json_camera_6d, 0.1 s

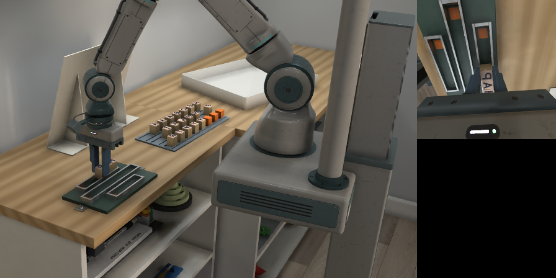R -273 75 1451, -5 91 40, -89 -23 40, 21. Base. Camera 1505, 5 -91 -40
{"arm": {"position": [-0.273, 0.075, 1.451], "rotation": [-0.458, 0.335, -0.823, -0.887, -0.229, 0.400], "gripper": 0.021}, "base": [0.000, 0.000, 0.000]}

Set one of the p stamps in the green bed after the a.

{"arm": {"position": [-0.273, 0.077, 1.453], "rotation": [-0.458, 0.336, -0.823, -0.887, -0.229, 0.400], "gripper": 0.011}, "base": [0.000, 0.000, 0.000]}
